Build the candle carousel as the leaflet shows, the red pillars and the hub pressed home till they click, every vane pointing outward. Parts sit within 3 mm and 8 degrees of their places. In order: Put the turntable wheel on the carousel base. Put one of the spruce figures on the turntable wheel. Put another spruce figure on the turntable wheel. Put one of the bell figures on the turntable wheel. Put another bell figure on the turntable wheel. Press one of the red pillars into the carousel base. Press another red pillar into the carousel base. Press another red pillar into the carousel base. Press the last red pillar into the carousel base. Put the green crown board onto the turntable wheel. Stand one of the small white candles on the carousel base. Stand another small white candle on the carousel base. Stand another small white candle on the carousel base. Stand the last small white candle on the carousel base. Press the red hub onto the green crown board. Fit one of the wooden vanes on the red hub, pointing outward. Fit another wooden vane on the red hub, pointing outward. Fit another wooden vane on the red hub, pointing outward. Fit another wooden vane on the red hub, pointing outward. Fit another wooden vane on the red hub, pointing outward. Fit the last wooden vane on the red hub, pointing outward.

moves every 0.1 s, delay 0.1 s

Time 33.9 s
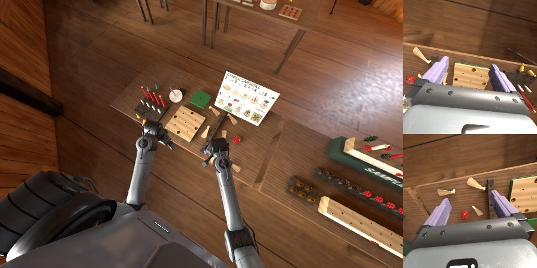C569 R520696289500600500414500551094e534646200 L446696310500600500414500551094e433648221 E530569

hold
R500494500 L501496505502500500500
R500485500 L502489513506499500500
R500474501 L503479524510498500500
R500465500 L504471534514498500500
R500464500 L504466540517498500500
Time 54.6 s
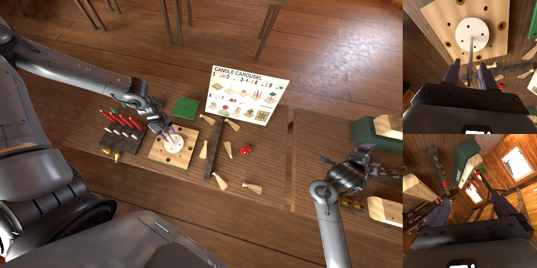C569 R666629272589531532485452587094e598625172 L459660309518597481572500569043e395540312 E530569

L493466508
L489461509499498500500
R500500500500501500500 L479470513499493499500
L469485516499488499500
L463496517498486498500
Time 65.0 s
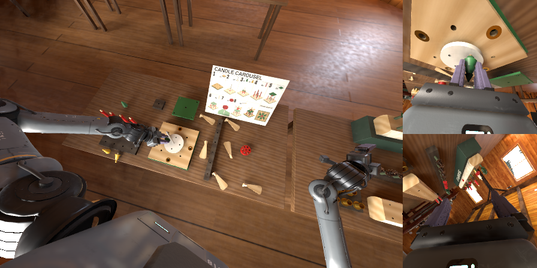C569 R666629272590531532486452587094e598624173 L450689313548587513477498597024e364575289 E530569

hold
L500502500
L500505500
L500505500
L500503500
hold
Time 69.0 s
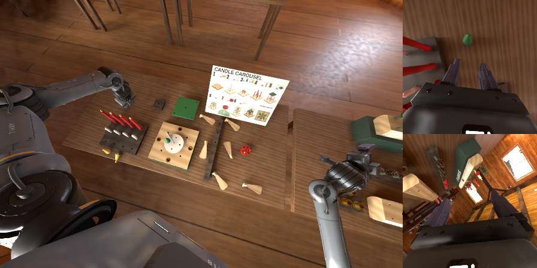C569 R666629272590531532486452587094e598625173 L381679373464588531565500576044e372577298 E530569

L482513505506507506500
L493513503504505503500
L498509501
L500505501
hold
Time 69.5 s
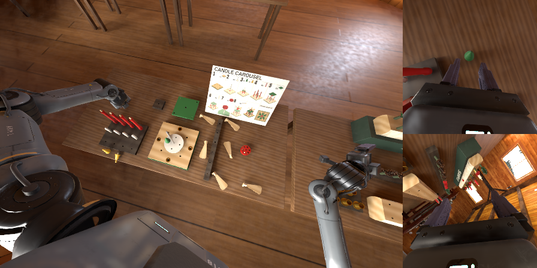C569 R666629272590531532486452587094e598625173 L374685375461582541572500570044e371579297 E530569

hold
hold
hold
L496506503500500501500
L493512506
L491517508
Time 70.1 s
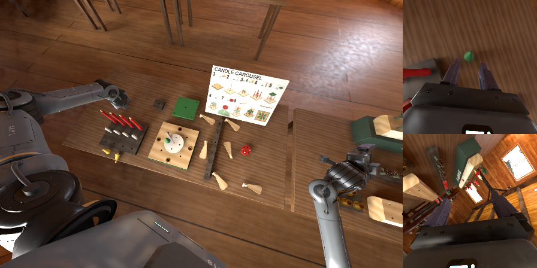C569 R666629272590531532486452587094e598625173 L373687376460582541572500570044e372580298 E530569

L489519509
L491518508
L493514507
L495510505
L497506503e505502504
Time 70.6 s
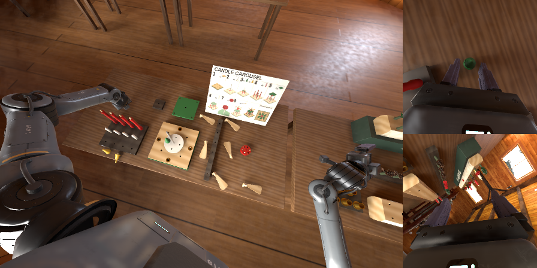C569 R666629272590531532486452587094e598625173 L369696380460582541571500570044e377586300 E530569

hold
hold
hold
L500500499500500501500
L500500500
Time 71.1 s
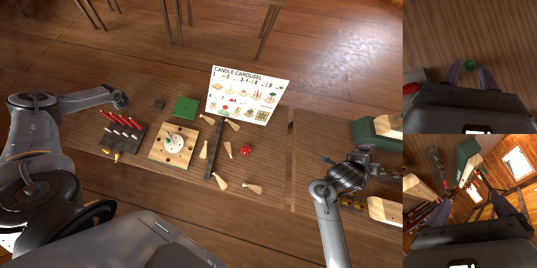C569 R666629272590531532486452587094e598624173 L368696381460582541572500570044e378586301 E530569

hold
hold
hold
L500500500500500500475
hold
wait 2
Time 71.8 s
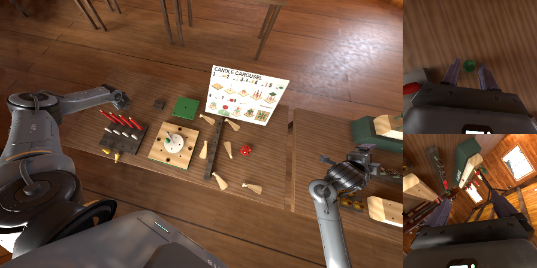C569 R666629272590531532486452587094e598624173 L368697381459582541572501570029e378586301 E530569

hold
hold
hold
L500500500500500500494
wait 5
L500489500
L501478500
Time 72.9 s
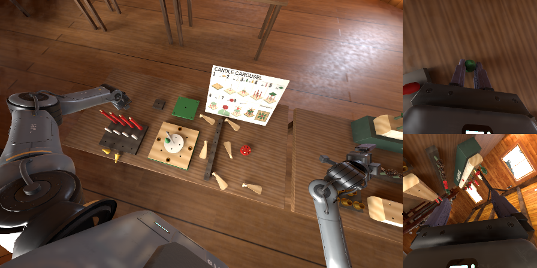C569 R666629272590531532486452587094e598624173 L368695381459582541572501570024e377585301 E530569

L508474501500499500500
L519476502
L534484503500498500500
L547493504500498500500
L553497504500498500500
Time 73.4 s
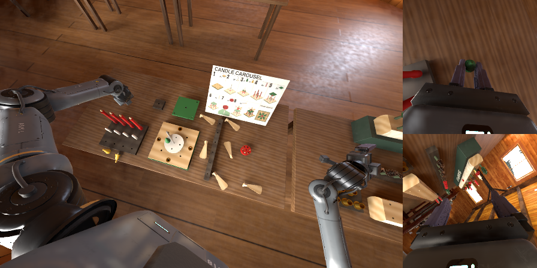C569 R666629272590531532486452587094e598624173 L382684382459582540570500571024e378582302 E530569

L554497504500497500500
L553497504500497500500
L554497504500498500500
L554497504500498500500e538509519
L554497503500497500500
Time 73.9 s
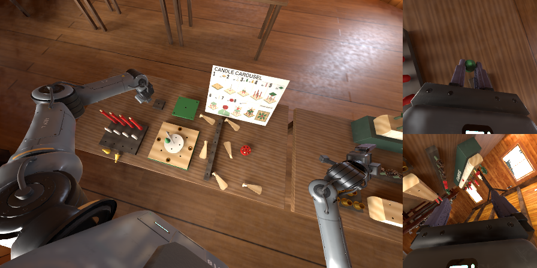C569 R666629272590531531486452587094e598624173 L412683384457582539567500574024e395588312 E530569

L553496501500497501500
L553497496500498501500
L552496489500498500500
L550496484500498500500
L541497480500498500500e532502506
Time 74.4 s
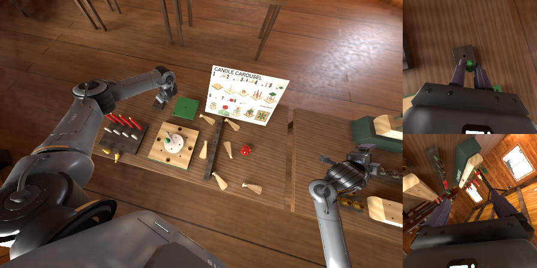C569 R666629272590531531486452587094e598624173 L444680378455581537563500577024e416594318 E530569

L535497477500498500500e530487509
L530497474500498500500e532473512
L529496466500498500500e534466512
L526496458499498500500e534467509
L521497452499497501500e533471505
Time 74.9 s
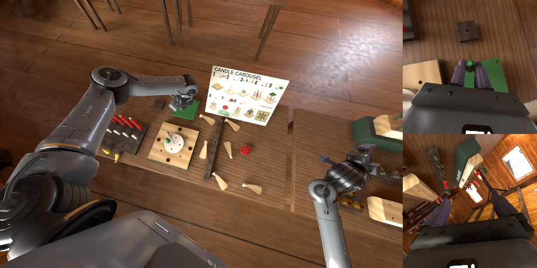C569 R666629272590531531486452587094e598625173 L459679362455581537561498579024e433580323 E530569

L517497449499497501500e531475502
L515497447499497500500e532480499
L513497447499497500500e532484497
L513498446499497500500e534485495
L513498446e538488492
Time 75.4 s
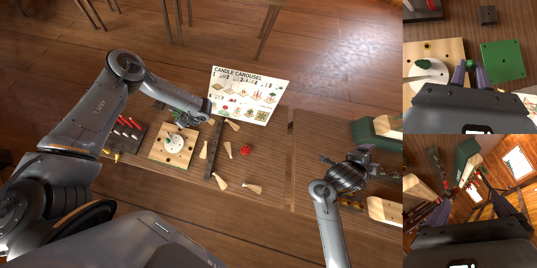C569 R666629272590531531486452587094e598625173 L467677334453581534557498582024e451569322 E530569

L514497446499498500500e541486489
L513499447499497500500e545485485
L508504453499497500500e540490484
L503510463499498500500e529501487
L495518479
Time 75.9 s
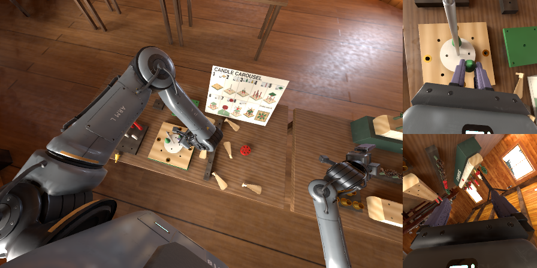C569 R666630272590531531486452587094e598625173 L472678309451581533554498584024e472565314 E530569

L489521493499499500500
L491516500499499500500
L495510501
hold
hold
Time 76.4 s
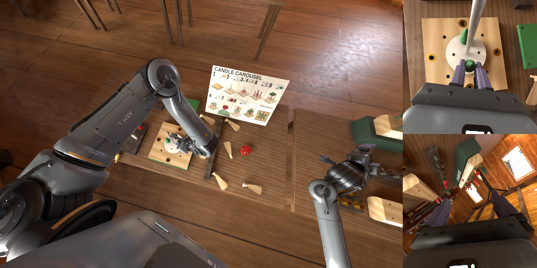C569 R666629272590531532486452587094e598625173 L468685307451581531553500585024e471570314 E530569

hold
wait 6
L499503500
L498506501
L498506501
L499504500
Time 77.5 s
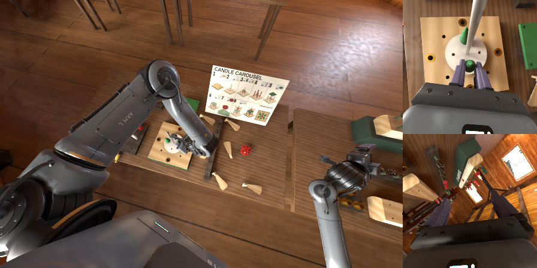C569 R666629272590531532486452587094e598625173 L468687307451581531553500585024e471572314 E530569

L500504500
L500504500
hold
L500502500
hold
